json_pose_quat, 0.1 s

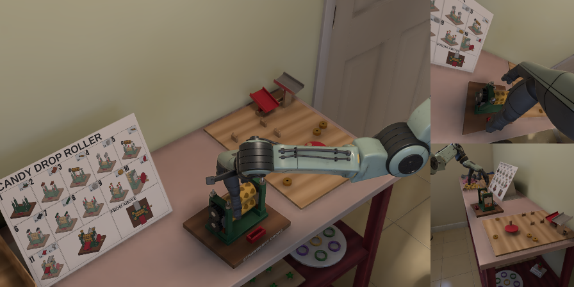R 549 440 192, 2 -2 -100, 82 -57 3, 115, tips 19 -12 148, 30 122 150, 8 125 150, -13 49 79. Base. Camera -197 1321 1358, 51 -56 -66, -74 -67 0
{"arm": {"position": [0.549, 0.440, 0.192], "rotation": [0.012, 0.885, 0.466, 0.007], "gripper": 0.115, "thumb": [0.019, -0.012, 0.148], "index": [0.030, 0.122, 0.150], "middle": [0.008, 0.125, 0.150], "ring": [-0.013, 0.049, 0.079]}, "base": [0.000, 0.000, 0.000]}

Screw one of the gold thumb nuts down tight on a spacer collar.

{"arm": {"position": [0.551, 0.429, 0.200], "rotation": [0.012, 0.872, 0.489, 0.007], "gripper": 0.097, "thumb": [0.019, 0.001, 0.149], "index": [0.030, 0.115, 0.150], "middle": [0.008, 0.116, 0.150]}}
